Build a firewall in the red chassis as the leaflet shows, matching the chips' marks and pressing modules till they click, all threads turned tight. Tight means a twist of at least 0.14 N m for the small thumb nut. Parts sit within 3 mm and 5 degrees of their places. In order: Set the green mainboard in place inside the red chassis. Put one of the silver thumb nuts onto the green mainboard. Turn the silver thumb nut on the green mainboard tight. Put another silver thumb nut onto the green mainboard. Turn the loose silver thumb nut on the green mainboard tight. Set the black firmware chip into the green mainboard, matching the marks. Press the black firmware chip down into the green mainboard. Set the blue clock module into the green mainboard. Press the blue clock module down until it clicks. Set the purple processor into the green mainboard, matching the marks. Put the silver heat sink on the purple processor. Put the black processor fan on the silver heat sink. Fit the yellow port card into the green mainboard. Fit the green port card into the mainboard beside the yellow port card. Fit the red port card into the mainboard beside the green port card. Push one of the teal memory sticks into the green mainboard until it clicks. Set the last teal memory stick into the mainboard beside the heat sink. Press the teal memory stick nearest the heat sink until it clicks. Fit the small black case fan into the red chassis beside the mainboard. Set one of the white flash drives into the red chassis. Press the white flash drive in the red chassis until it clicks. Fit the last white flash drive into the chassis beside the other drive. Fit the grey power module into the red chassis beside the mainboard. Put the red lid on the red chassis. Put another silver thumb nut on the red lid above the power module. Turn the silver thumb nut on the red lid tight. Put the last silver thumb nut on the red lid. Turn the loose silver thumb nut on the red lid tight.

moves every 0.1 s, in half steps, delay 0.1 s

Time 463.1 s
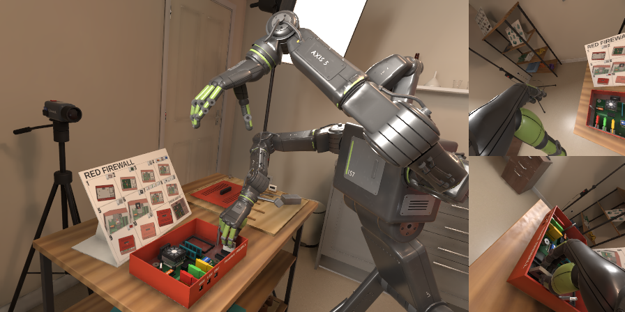C515 R511629463483599502447492416004t515538624i523557625m507557625r490543556l478542551e541561556 L497522404500600500597500523096t515512623i521394624m504394625r487393622l472396602e573513369

R503504500
Rt502513496
R503502503t502514495i498492497
Rt502516494i498491497m500493497
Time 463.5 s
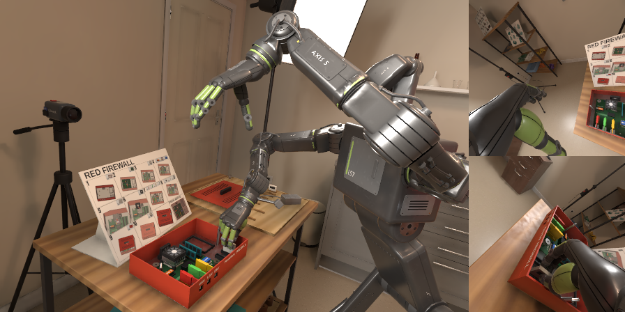C515 R511629462483599502447493415003t515539624i524557624m506557625r490543556l478542551e541561555 L497522404500600500597500523096t515512623i521394624m504394625r487393622l472396602e573513369

Rt502515494
Rt503519493i498489496m500491496
Rt504530485i497483492m499485492l500500501
Rt505534482i496481491m499483491
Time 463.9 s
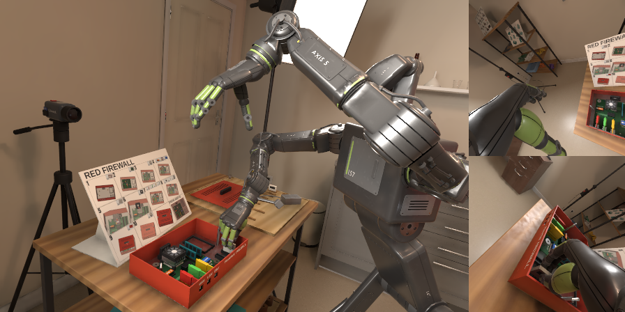C515 R511629462483599502447493415002t515540624i524557625m506557625r490543556l478542551e541561555 L497522404500600500597500523096t515512623i521394624m504394625r487393622l472396602e573513369

Ri496481491
R501502501t506534482m498483491
R501506501t506535481i502481491l500500499
R501510501
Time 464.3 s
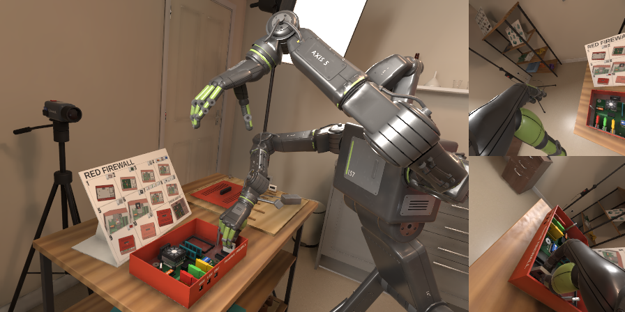C515 R511630462483599502447492416002t514539624i518555624m508556624r490543556l478542551e541562555 L497522404500600500597500523096t515512623i521394624m504394625r487393622l472396602e573513369

R504514501
R506518503
R506522503
R506526503
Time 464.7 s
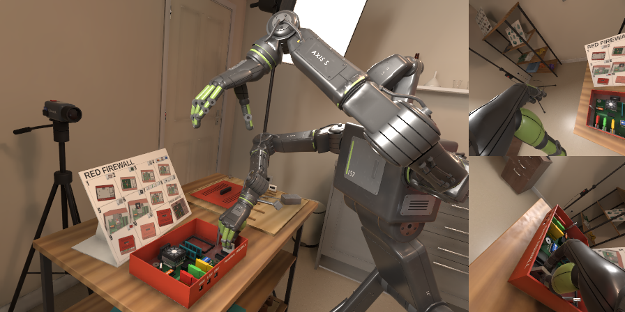C515 R510631462483599502447492416002t513539624i518555624m508556625r490543556l478542551e541562555 L498522404500600500597500523096t515512623i521394624m504394625r487393622l472396602e573513369

R509526502t507537480i502484493
hold
R509526502
R511526502
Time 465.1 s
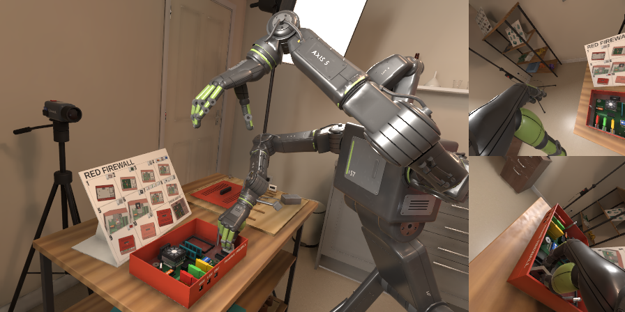C515 R510631463483598502446492416001t514539624i523555624m509556625r490543556l478542551e541563555 L498522405500600500597500523096t515512623i521394624m504394625r487393622l472396602e573513369

R513520501
R513514501
R513510501
R513508501e499498499
Re499498499
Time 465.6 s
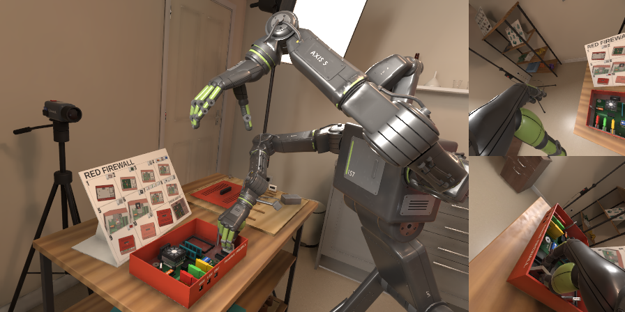C515 R510631463483599502446493416001t515539624i523556625m510556625r490543556l478542551e541562555 L497522404500600500597500523096t515512623i521394624m504394625r487393622l472396602e573513369

R511508500
hold
R511508500500498500500
hold
R511502500
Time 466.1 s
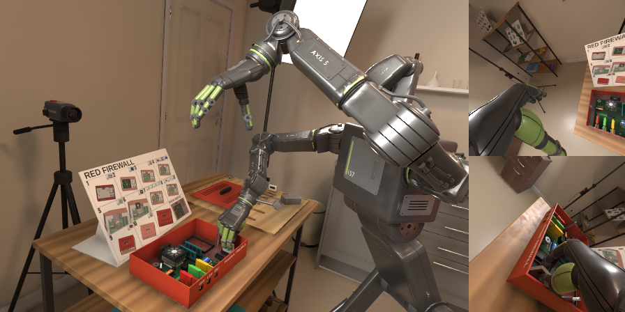C515 R510630463483598502446493416002t515540624i523556625m510556625r490543556l478542551e541561555 L497522404500600500597500523096t515512623i521394624m504394625r487393622l472396602e573513369

R511496500
R511496500
R508498500
R506498500
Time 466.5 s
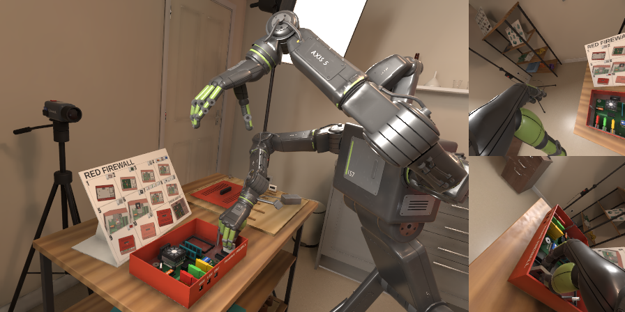C515 R511630463483599502447493416002t515540624i524556625m510557625r490543556l478542551e541561555 L497522404500600500597500523096t515512623i521394624m504394625r487393622l472396602e573513369

hold
hold
R506494500t504530485i497486494m495486492
R506488500t503526488i497488495m496488494
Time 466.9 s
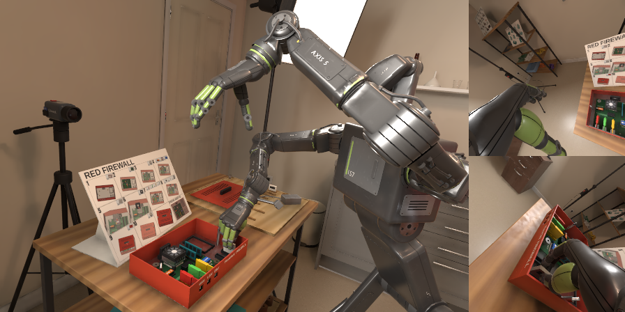C515 R511629463483599502447493415002t515540624i524556625m509557625r490543556l478542551e541561555 L497522404500600500597500523096t515512623i521394624m504394625r487393622l472396602e573513369

R506486500504498504500t502523490i498490496m497489494
R506488497507498510500t502520491m499490495
R506494497506498508500t502519492i499491496
Rt502517493m498491495
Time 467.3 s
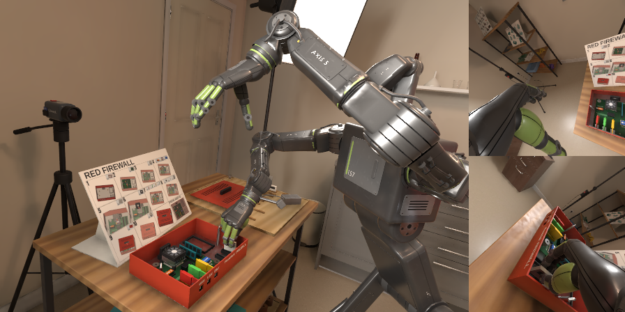C515 R512628462479598505448493415003t514539624i523556625m507557625r490543556l478542551e541561554 L498522404500600500597500523096t515512623i521394624m504394625r487393622l472396602e573513369

Rt502517494i499492497m499491496
Rt501516494m500492496
R501492499i499493497
R501474499t501516494
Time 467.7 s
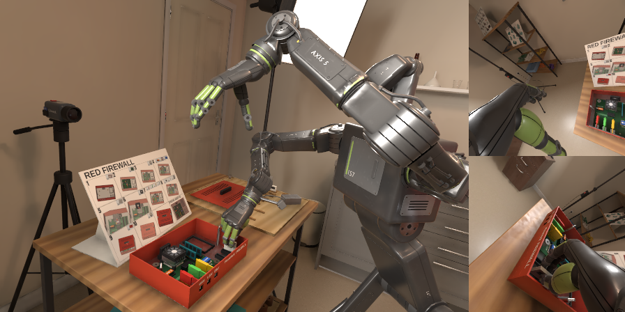C515 R512627463479598506448494415003t514539624i524556625m507557625r490543556l478542551e540560554 L497522404500600500597500523096t515512623i521394624m504394625r487393622l472396602e573513369

R503450500m499493497
R501426501
R503412506
R520416532
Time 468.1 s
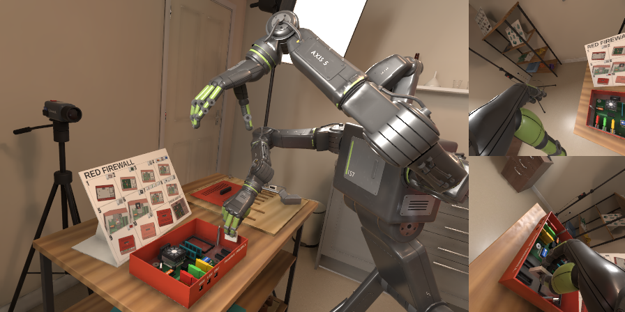C515 R512613463478597505448493415003t514539624i524556624m507557625r490543556l478542551e540553557 L497522404500600500597500523096t515512623i521394624m504394625r487393622l472396602e573513369

R535434562e535456562
R549470586500500503500e557472582
R552506591500502503500t501515495i498493498
R540550569
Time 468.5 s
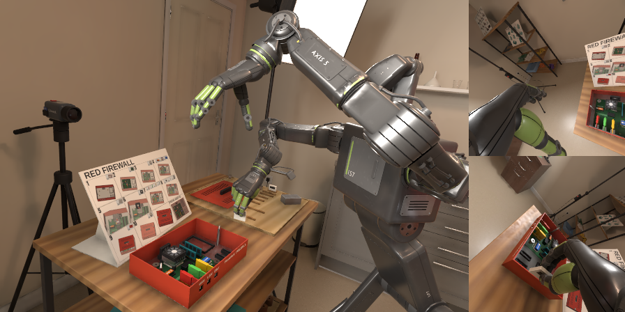C515 R521606479477597505448492415003t514539624i523556625m507557625r490543556l478542551e552548573 L498522404500600500597500523096t515512623i521394624m504394625r487393622l472396602e573513369

R523582540
R509588517
R504580504
R504564498
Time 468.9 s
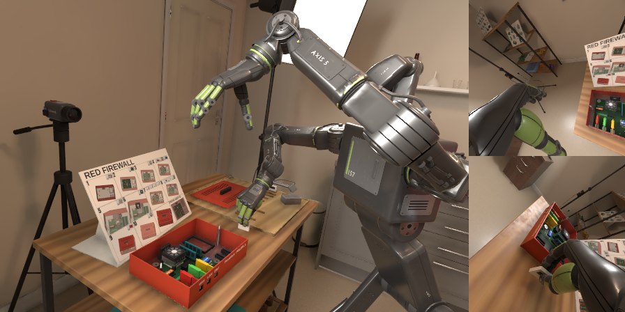C515 R523624485477597506448493415003t514539624i523557625m507557625r490543556l478542551e556556576 L497522404500600500597500523096t515512623i521394624m504394625r487393622l472396602e573513369

R504548498
R503526500
hold
hold
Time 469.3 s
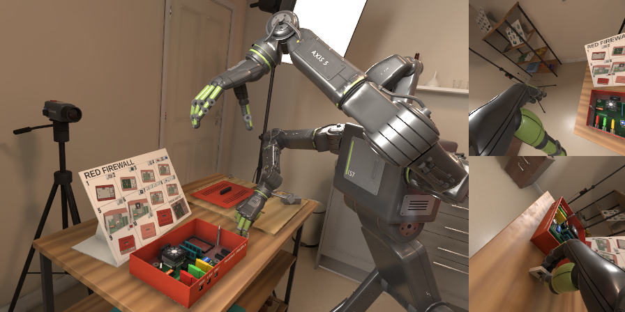C515 R523631485477597506448493415003t514539624i523557625m507557625r490543556l478542551e556559575 L497522404500600500597500523096t515512623i521394624m504394625r487393622l472396602e573513369

hold
Rt500515494
hold
R503498497
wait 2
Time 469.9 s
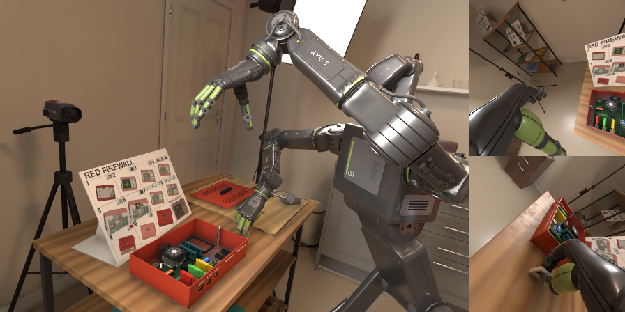C515 R523631485477597506448493415003t513539624i523556625m507557625r490543556l478542551e556559575 L497522404500600500597500523096t515512623i521394624m504394625r487393622l472396602e573513369

hold
R501500499503508503500
R501504496504514504500e487512482
R503506494504510504500
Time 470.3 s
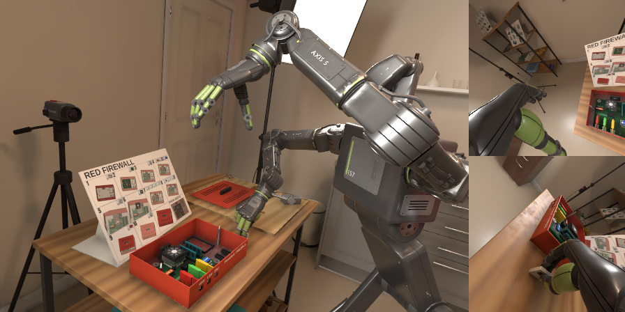C515 R523632485476597509443493418003t513539624i523556625m507557625r490543556l478542551e555561573 L497522404500600500597500523096t515512623i521394624m504394625r487393622l472396602e573513369

R503504497
R503504500
R501504501
hold
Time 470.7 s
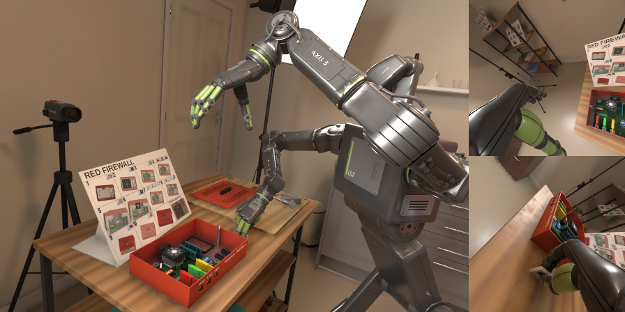C515 R523633485475596510442494419003t513539624i523556625m507557625r490543556l478542551e554562572 L497522404500600500597500523096t515512623i521394624m504394625r487393622l472396602e573513369

hold
hold
Rt500507498i500496499m500496499
Rt500499500i500499500m500499500
Rt500498500i500502500m500502500
